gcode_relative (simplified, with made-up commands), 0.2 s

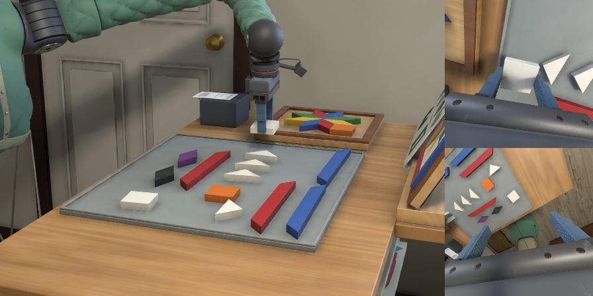R 774 -78 448, 0 0 -100, 0 -100 0, 110. L 726 407 82, -3 10 -99, 37 -92 -10, 56. Camera 1659 -901 508, -60 74 -29, 77 63 0

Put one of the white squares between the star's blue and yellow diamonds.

T2 G91 G1 X-11.5 Y46.7 Z-0.6 A0.6 B0.5 C-1.0 S48.1
